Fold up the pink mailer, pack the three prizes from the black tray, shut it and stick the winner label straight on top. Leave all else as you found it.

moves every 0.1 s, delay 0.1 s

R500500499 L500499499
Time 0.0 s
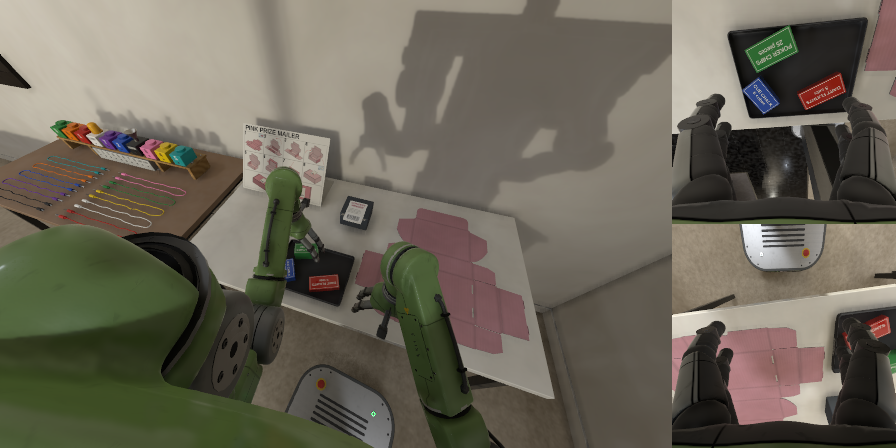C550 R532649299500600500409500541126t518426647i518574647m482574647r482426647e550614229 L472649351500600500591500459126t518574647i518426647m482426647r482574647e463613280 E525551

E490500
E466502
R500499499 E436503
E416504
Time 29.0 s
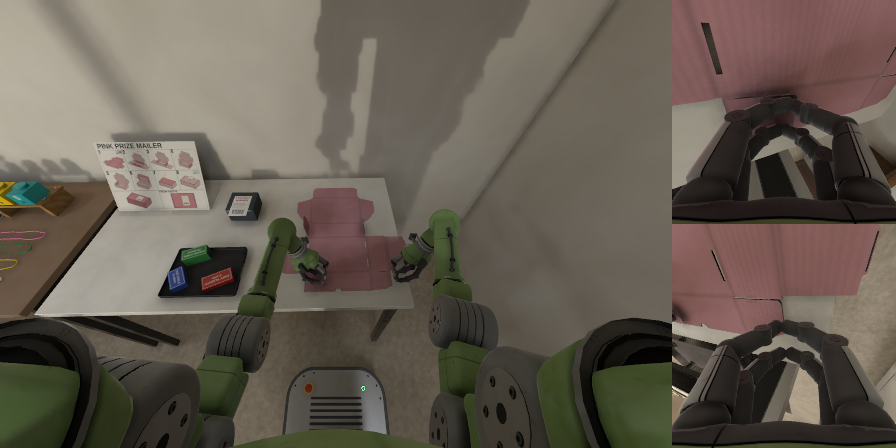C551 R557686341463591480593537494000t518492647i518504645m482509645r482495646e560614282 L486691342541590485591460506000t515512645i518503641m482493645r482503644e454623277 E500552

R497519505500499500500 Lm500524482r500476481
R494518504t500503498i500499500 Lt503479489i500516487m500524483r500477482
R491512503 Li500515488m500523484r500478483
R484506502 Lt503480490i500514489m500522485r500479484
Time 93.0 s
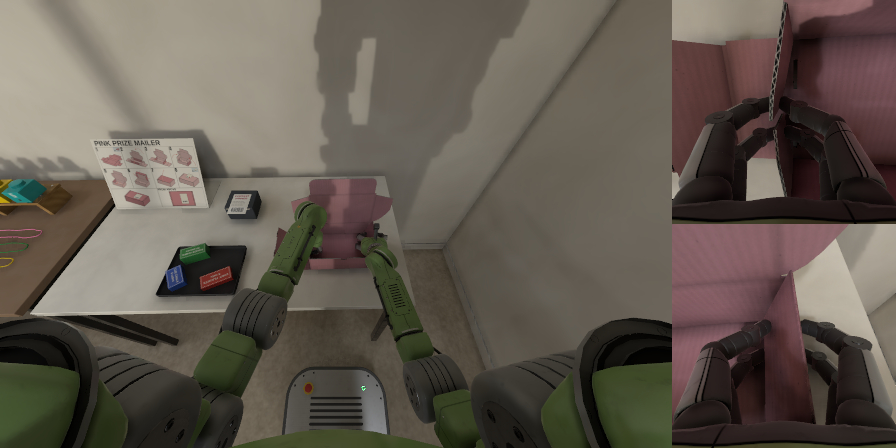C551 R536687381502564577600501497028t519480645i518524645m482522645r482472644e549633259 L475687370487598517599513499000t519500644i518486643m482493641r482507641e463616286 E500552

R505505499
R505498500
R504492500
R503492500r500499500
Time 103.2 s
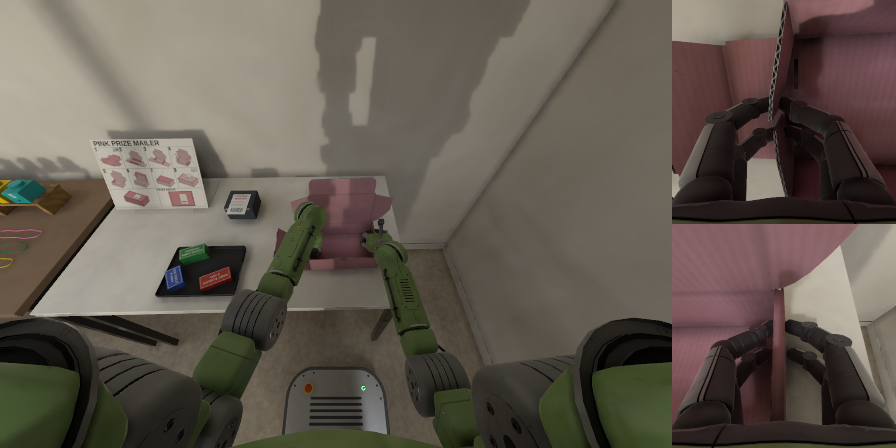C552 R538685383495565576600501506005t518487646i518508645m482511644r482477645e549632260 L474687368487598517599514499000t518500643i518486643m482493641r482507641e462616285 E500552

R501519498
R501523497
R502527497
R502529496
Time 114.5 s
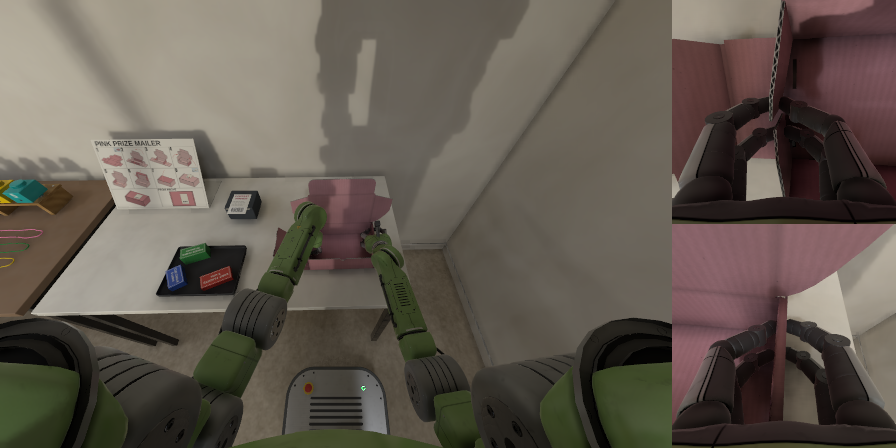C551 R538684384499559581599489509005t518486646i518508646m482504646r482481643e549633260 L474687370487598517599513499000t518500644i518486643m482493641r482507641e462616287 E500552

R502543494505506506500m500498500
Rt501497501r500504500
Rt500499501i500491496r500506500
Rt500502500
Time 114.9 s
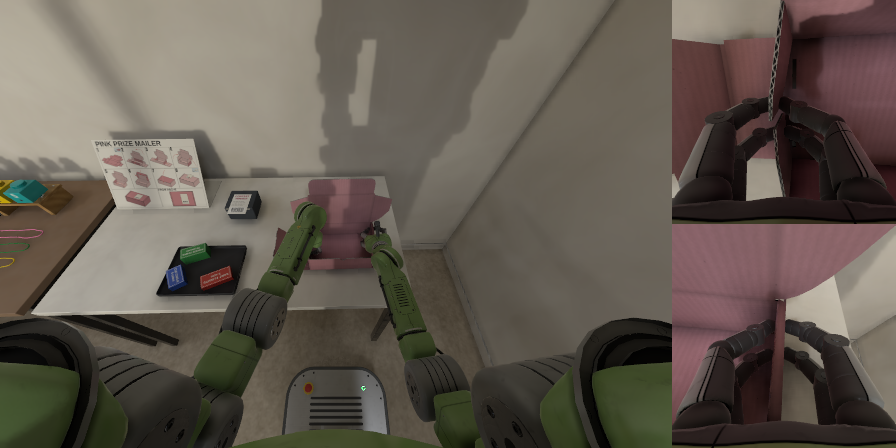C551 R539683386500557583599487509006t519484647i518506646m482503646r482480643e549633261 L474687370487598517599513499000t518500644i518486643m482493641r482507641e462616287 E500552

Rm500499500r500508498
R500503504499500500500e500500499 L500503504499500500500
Le500501499
Rt499501499r500502498
Rt499502498m500498499
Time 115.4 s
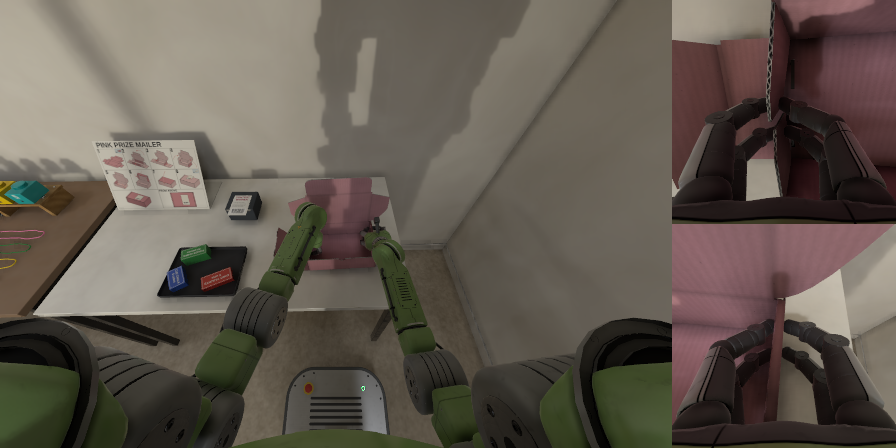C552 R538685384498563577599490511005t519484647i518506646m482503647r482480644e549634260 L474688369487598517599514499000t518500643i518485643m482492641r482507641e462616285 E500552

Rt499504497m500499500r500503498
Rt499506496r500506497
Rt500508496r500509497
Rt500499498i500503502m500505500r500504501
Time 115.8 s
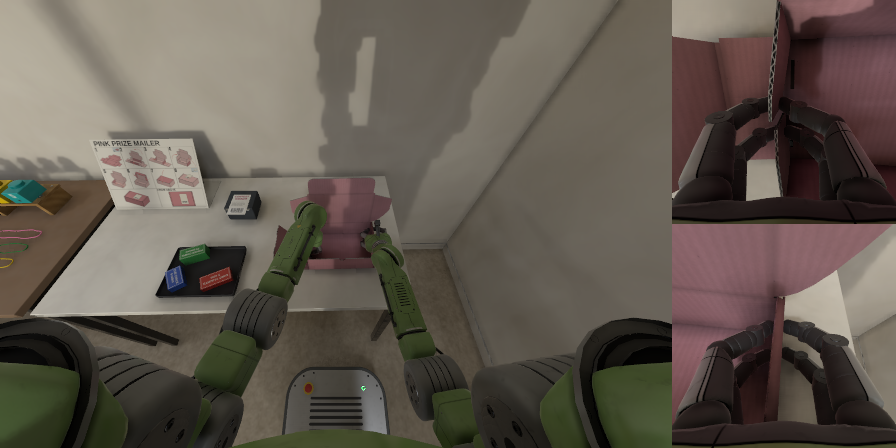C552 R539684384499559580599488509005t518484646i518505645m482502646r482479643e549634258 L474687369487598517599513499000t518500643i518485643m482492641r482507641e462616285 E500552

Rt500495499i500504503
Rt500492500i500505503m500505500r500504501
Rt500494501i500503501r500504501
Rt500499502i500499499
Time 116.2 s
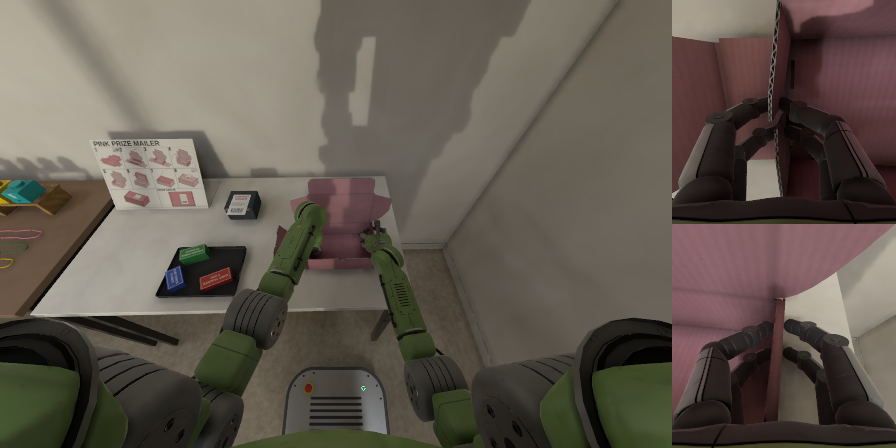C552 R538684384499559581599488509013t518479645i518509648m482506646r482479645e549635258 L474687369487598517599513499000t518500643i518485643m482492641r482507641e462616285 E500552

Rt500502501r500504501
Rt500503501i500498499r500504501
Ri500498499
Rr500505501
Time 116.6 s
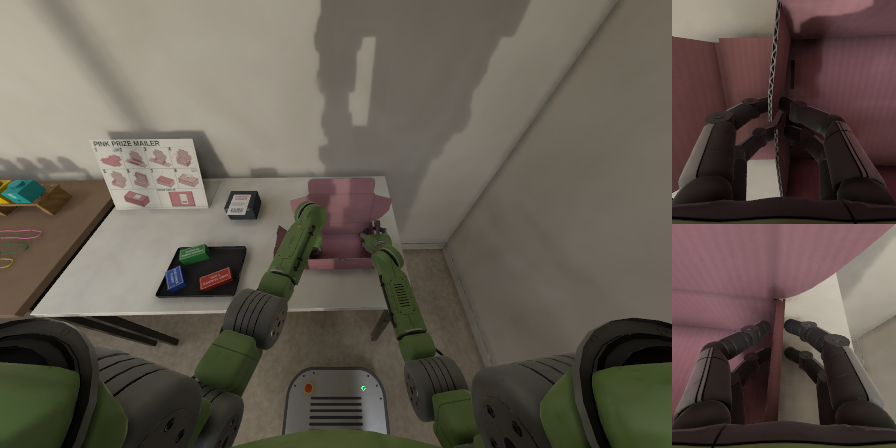C552 R538684384499558581599488509013t518479647i518508647m482508646r482479647e549635258 L474688369487598517599513499000t518500643i518485643m482492641r482507641e462616285 E500552

Rr500506500
Rr500507499
R501503499r500510497
hold
R500502498501502501500e500495500 Le500495500
R500501496500504503500r500510497
R499501494499506505500
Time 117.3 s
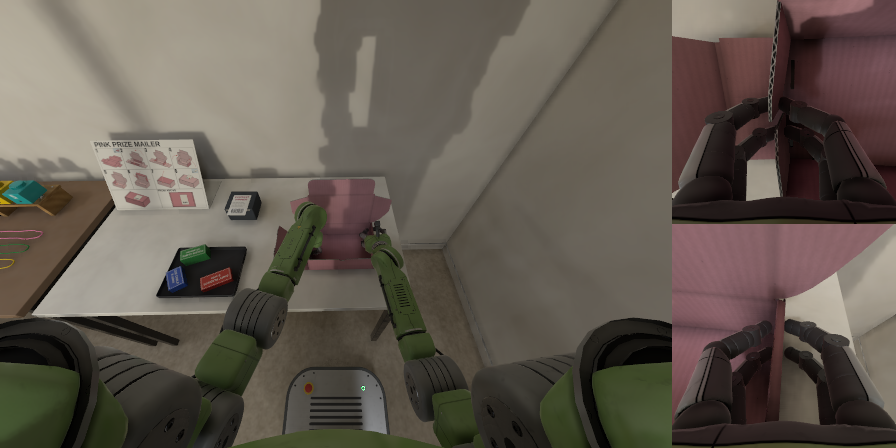C552 R538686383499559581599490508011t518480647i518507647m482508646r482480648e549635258 L474689369487598517599513499000t518500643i518485643m482492641r482507641e462617285 E500552

R497499494498507506500i500498499
R497499496499505504500
R498502498500503501500r500505498
R499505499i500497499r500502498
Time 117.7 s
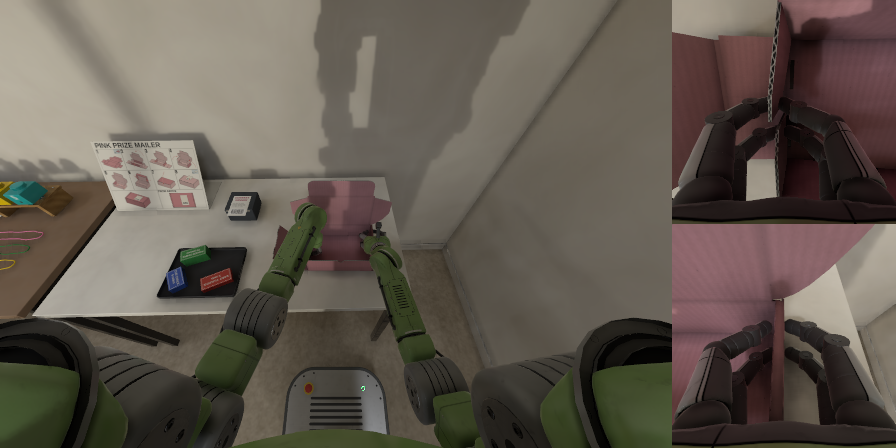C552 R537686382500561580600498502012t518480647i518508647m482508646r482484647e549634257 L474689369487598517599514499000t518500643i518485643m482492641r482507641e462617285 E500552

R499505499i500496499r500499499
R499506499i500495499r500497499
Rr500496500
hold
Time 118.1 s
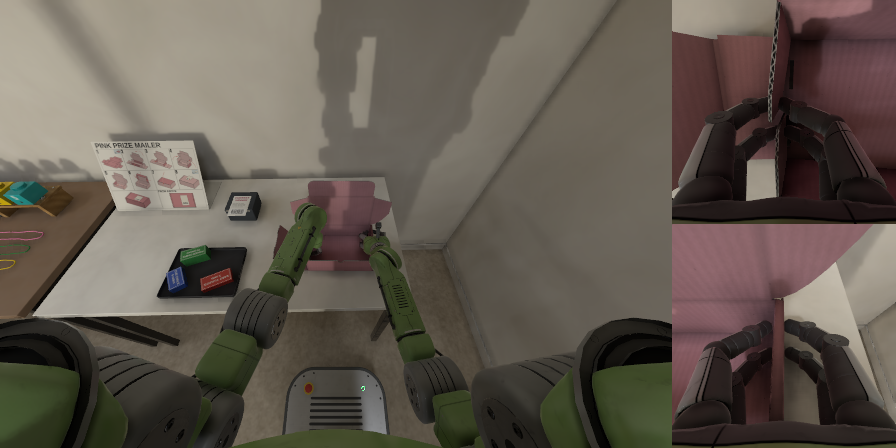C552 R537686382500561579600498501011t518480647i518507647m482508646r482481646e549635258 L474689369487598517599513499000t518500643i518485643m482492641r482507641e462617285 E500552

hold
hold
R501502498504501498500i500500499r500504500e500496496 L499505498t500499498e500496500
R502500496505501496500r500507501 L499507498t501499496
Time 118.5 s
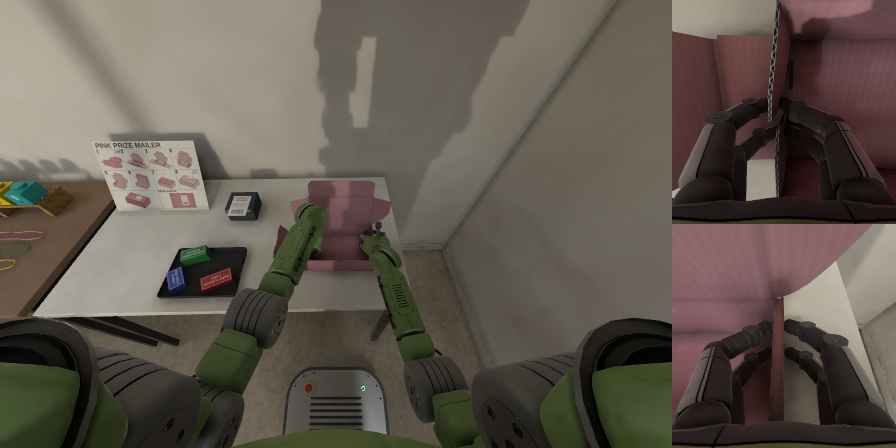C552 R537686382500561579600498501011t518480647i518507647m482508646r482479646e549635258 L474690369487598517599513499000t518500643i518485643m482492641r482507641e462617285 E500552

R501500496504501493500r500506501 L499508498t501499496
R500501497503501493500i500500499r500507500 L499508497t501497496i500510496
R500501499503501495500i500499499r500507499 L499508497t501494497
R500502499i500498499r500507497 Lt501491498i500508497m500511495
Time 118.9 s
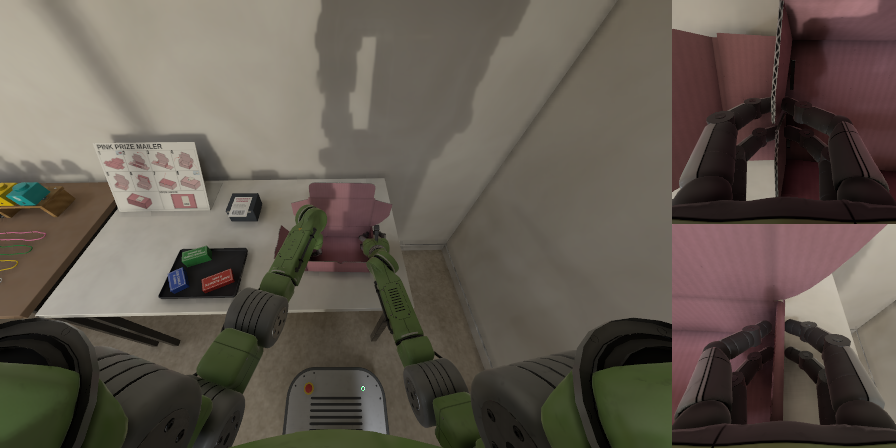C552 R538687381504558581600491501012t518480647i518508646m482508646r482482648e549635257 L474692369487598517599513499000t519503641i518488642m482492641r482506641e462617286 E500552

Ri500497500r500505497
Ri500496500r500503498
Rr500502498
Ri500495500r500503498 Lt499498499
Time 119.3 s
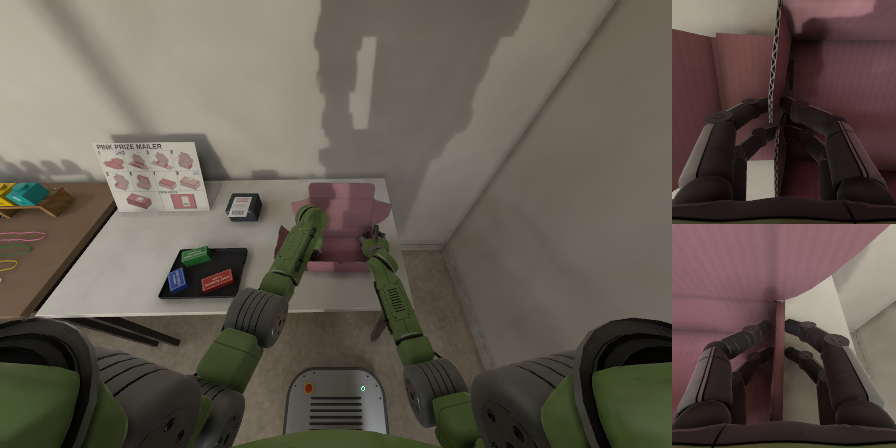C552 R538687381505558581600490501011t518480647i518507647m482508646r482481647e548635257 L474691369487598517599513499000t519500642i518486643m482492641r482506641e462617286 E500552

Rm500493496r500510498 Lt499497498
Ri500497499m500491495r500513496 Lt498497498
Ri500498498m500491496 Lt499496499
Ri500501499m500491495 Lt500495499
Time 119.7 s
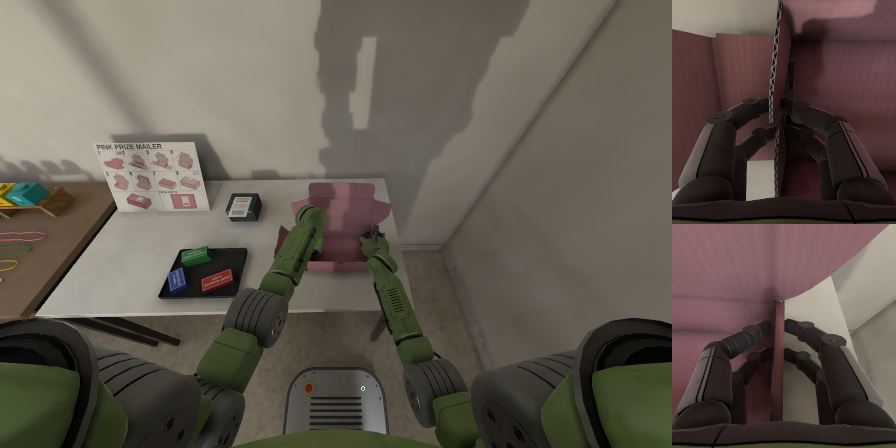C552 R538687381505558581600490501011t518480647i518506647m482503644r482482647e549635256 L474691370487598517599513499000t517501642i518486643m482492641r482506641e462617286 E500552

Ri500502499m500488494 Lt501494499
Ri500502499
Rm500489494
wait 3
R499505499
R499508499
R499511499
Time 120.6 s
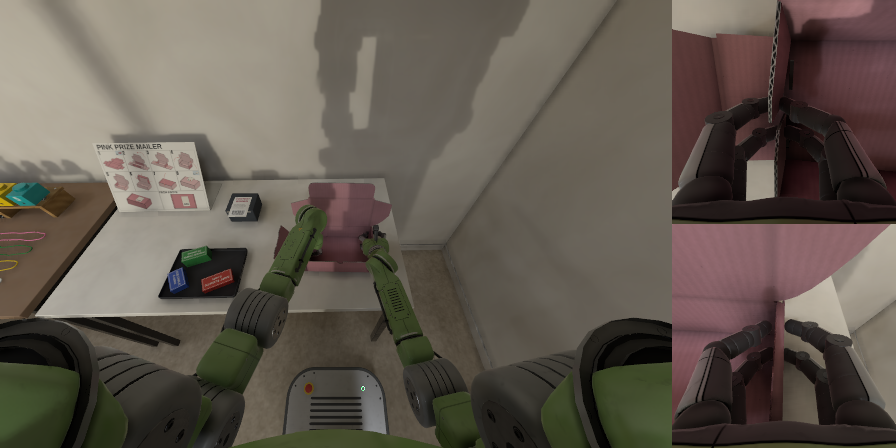C552 R538687382505558581600490501013t518480647i518509646m482502643r482482647e548635257 L474691370487598517599513499000t518500643i518486643m482492641r482506641e462617286 E500552

R499515499
R499517498
R500520498
R501522498i500496501
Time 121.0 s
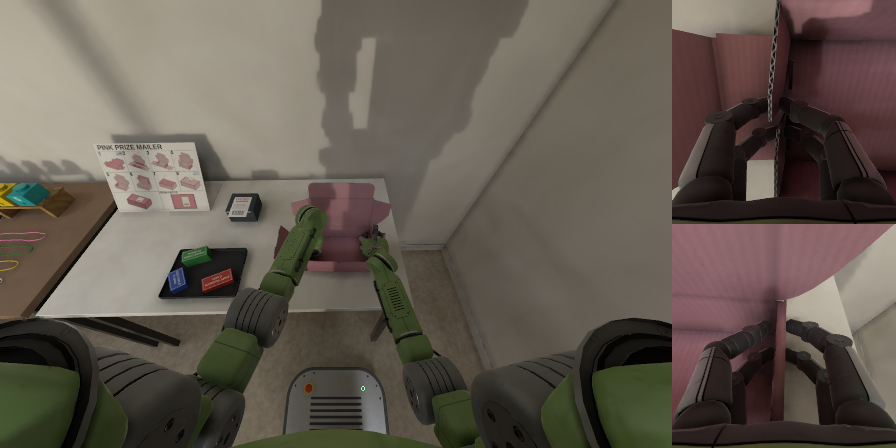C551 R537688382503559581600491503013t518480647i518509646m482504644r482483646e548635258 L474691370487598518599513499000t518500644i518486643m482492641r482506641e462617287 E500552

R501524498i500494501
hold
Ri500492499
R500524498i500491496
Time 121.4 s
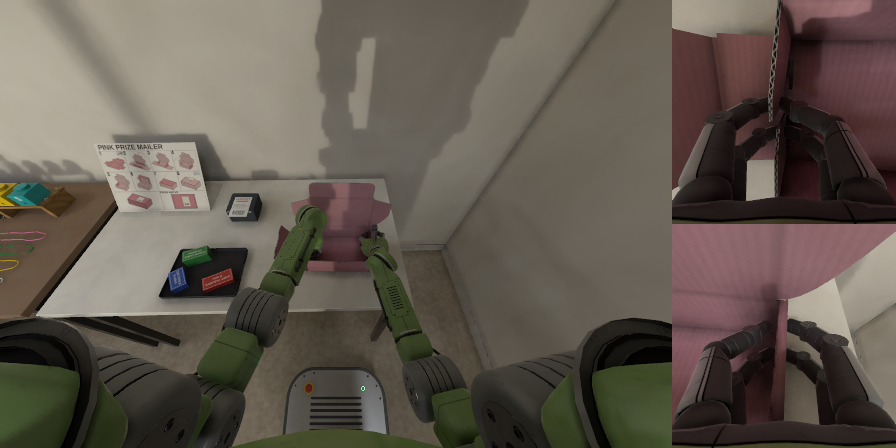C551 R538688383504559581599488504012t518480647i518508648m482503643r482482646e548635260 L475691371487598518599513499000t518500644i518486643m482492641r482506641e462617287 E500552

Ri500493497
L498509498
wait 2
R500523498504504499500
R501523498504504496500
R501523498505504495500
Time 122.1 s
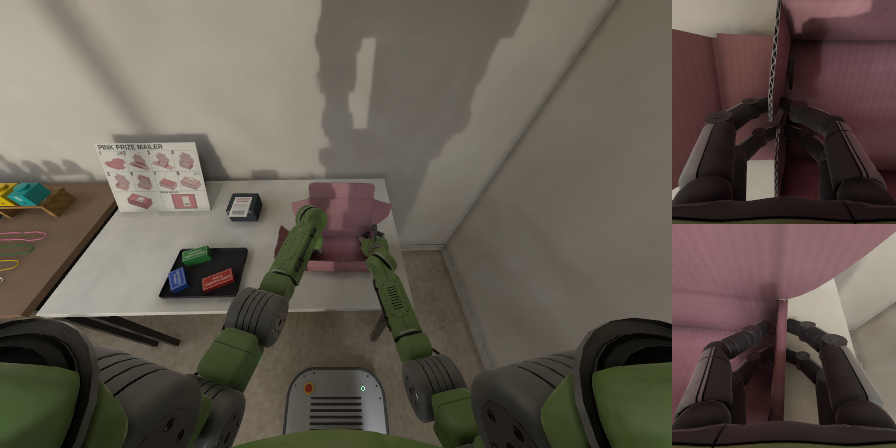C551 R538688383506559580599486503012t518480647i518508648m482502643r482481647e548635260 L474691371487598518599513499000t518500644i518486643m482492641r482506641e462617287 E500552

R501522498505504496500
R500523498505503496500i500501498
R500523498505503497500i500505499
R499523498504503499500i500506499
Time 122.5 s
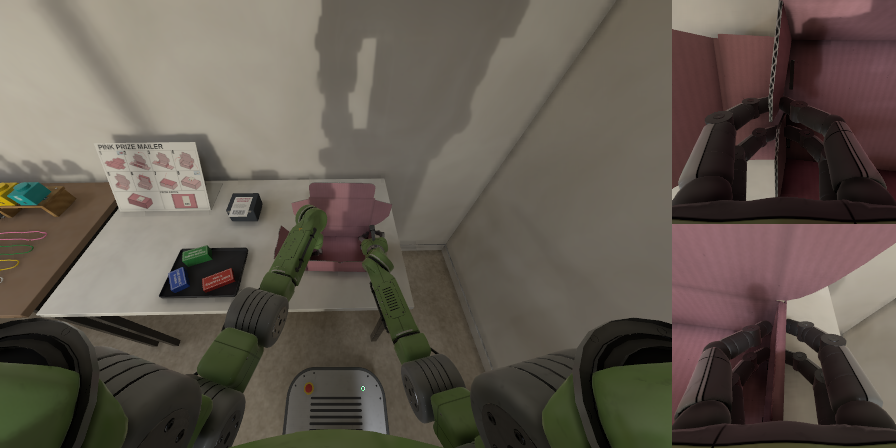C551 R539687383511557581597477503010t518480647i518506647m482498641r482476647e548635259 L475691371487598518599513499000t518500644i518486643m482492641r482506641e463617287 E500552

R499524498i500503500
Ri500499500r500511498
Ri500497500
hold
